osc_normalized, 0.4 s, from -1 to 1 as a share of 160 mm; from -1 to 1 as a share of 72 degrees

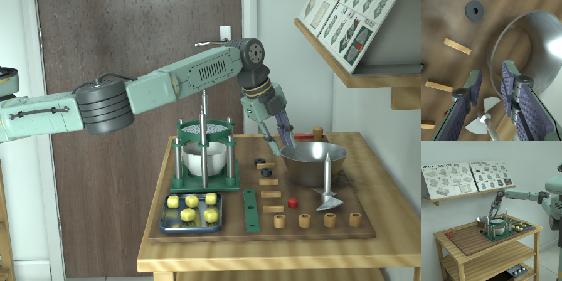R 874 81 118, 35 20 -91, 79 46 41, 26. Base. Camera 741 -1438 589, -2 96 -29, 100 1 -3

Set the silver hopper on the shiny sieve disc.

[0.076, 0.049, -0.205, 0.000, 0.000, 0.000, 0.57, 0.000, 0.000, 0.000]
